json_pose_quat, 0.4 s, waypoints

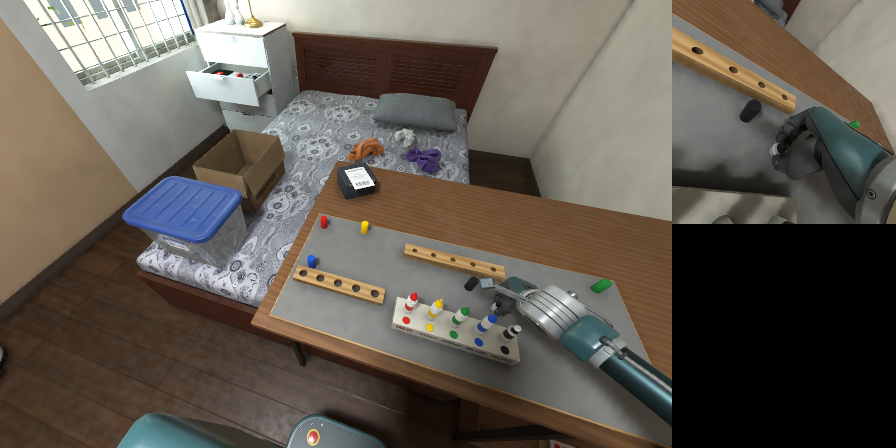R 516 -297 815, 0 0 -100, 97 -25 0, 19, tips 15 29 124, 24 64 125, 6 63 125, -10 40 66, -21 39 60. Base. Camera 127 19 1446, 63 20 -75, 31 -95 0
{"arm": {"position": [0.516, -0.297, 0.815], "rotation": [0.001, 0.790, 0.613, -0.002], "gripper": 0.019, "thumb": [0.015, 0.029, 0.124], "index": [0.024, 0.064, 0.125], "middle": [0.006, 0.063, 0.125], "ring": [-0.010, 0.040, 0.066], "little": [-0.021, 0.039, 0.060]}, "base": [0.000, 0.000, 0.000]}

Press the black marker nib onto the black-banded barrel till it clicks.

{"arm": {"position": [0.516, -0.297, 0.828], "gripper": 0.007, "thumb": [0.015, 0.035, 0.124], "index": [0.024, 0.058, 0.125], "middle": [0.006, 0.055, 0.125], "ring": [-0.010, 0.040, 0.065]}}
